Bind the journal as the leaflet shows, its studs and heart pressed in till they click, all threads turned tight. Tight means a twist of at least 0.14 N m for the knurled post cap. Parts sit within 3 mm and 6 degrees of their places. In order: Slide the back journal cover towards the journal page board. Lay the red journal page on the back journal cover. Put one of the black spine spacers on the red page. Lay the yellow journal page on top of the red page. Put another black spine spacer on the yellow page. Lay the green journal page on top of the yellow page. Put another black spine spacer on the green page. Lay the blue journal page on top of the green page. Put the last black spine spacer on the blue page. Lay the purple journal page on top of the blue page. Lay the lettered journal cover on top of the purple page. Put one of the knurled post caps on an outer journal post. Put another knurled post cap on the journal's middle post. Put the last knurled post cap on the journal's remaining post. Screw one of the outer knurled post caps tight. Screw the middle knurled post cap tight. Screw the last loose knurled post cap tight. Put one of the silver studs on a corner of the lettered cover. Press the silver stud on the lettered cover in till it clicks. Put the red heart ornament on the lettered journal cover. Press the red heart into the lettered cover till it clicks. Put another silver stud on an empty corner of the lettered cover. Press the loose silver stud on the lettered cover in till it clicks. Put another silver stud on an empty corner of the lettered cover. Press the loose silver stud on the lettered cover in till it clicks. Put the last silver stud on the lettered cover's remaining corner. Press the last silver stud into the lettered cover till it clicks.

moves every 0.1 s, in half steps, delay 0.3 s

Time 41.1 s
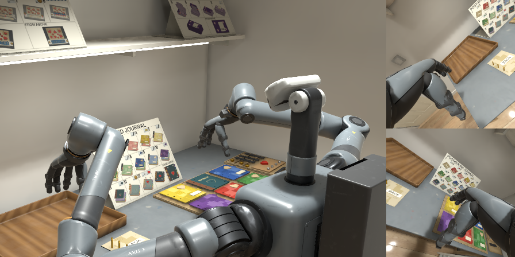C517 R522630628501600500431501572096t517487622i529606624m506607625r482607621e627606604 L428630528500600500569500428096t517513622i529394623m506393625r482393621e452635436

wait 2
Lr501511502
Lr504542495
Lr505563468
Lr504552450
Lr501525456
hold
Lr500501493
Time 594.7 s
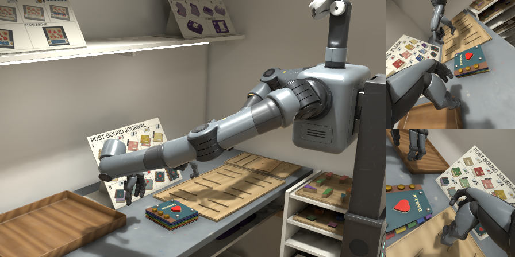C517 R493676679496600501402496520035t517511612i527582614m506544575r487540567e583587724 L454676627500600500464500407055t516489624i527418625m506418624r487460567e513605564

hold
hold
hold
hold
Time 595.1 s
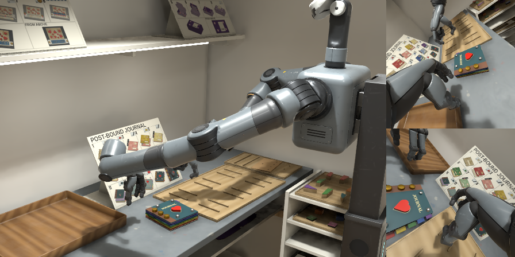C517 R493676679496600501402496520035t517511612i527582614m506544575r487540567e583587724 L454676627500600500464500407055t516489624i527418625m506418624r487460567e513605564

hold
hold
hold
hold
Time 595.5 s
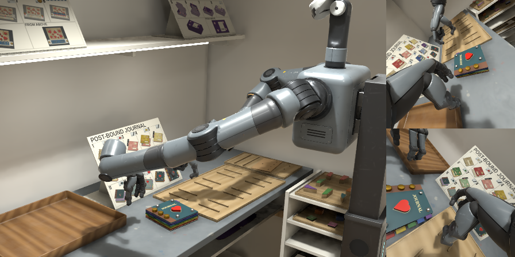C517 R493676679496600501402496520035t517511612i527582614m506544575r487540567e583587724 L454676627500600500464500407055t516489624i527418625m506418624r487460567e513605564

done
